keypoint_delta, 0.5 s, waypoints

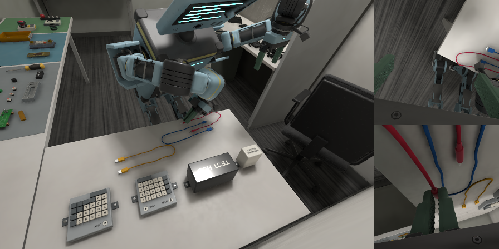R 43 584 582, -57 72 -39, 45 -12 -89, 7. L 356 317 677, 0 100 0, -81 0 -58, 110. Base. Camera 628, 6 73 69, 100 -8 0

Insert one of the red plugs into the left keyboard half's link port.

R429469429539512469516498484 L500500500 B500500500
